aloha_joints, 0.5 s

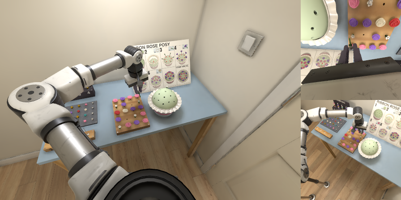R joints -56 102 93 98 81 81 109, 781 61 896, 9 -2 -100, -50 86 -7, 15. Torso joints 586. Base. Camera 250 -1 1378, 69 -1 -72, -1 -100 0
[-0.983, 1.778, 1.621, 1.702, 1.411, 1.411, 1.902, 0.13, 0.586, 0.000, 0.000, 0.000]

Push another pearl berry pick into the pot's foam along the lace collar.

[-0.769, 1.728, 1.593, 1.304, 1.136, 1.641, 1.905, 0.11, 0.586, 0.000, 0.000, 0.000]
